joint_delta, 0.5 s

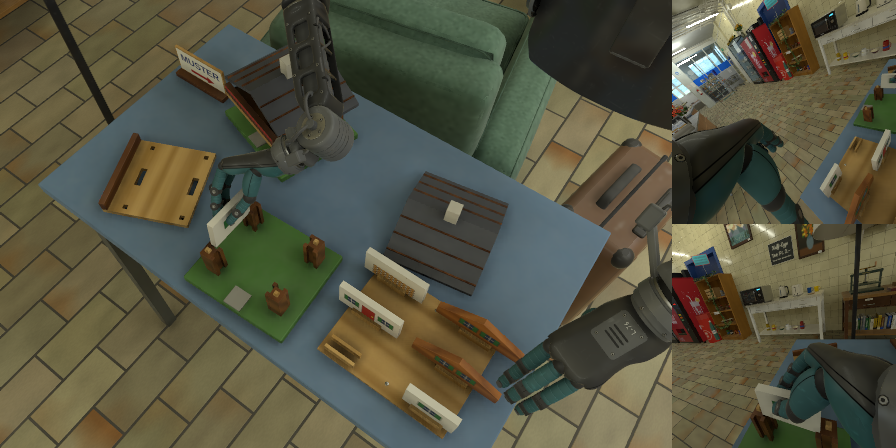R joints 59 73 -77 117 16 -82 155, 575 -428 122, 71 3 -70, 9 -100 4, 9, tips 16 34 125, 21 57 126, 4 58 125, -12 55 123. L joints 68 33 -43 104 59 -90 28, 577 103 307, 3 -8 -100, -90 44 -6, 96, tips 15 12 123, 21 -106 124, 4 -106 125, -13 -107 122. Torso joints 328. Base. Camera 878 12 960, -41 -28 -87, -58 82 1

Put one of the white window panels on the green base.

R503490502487521496478491t500507498i500496499m500500500r500498499 B500500500
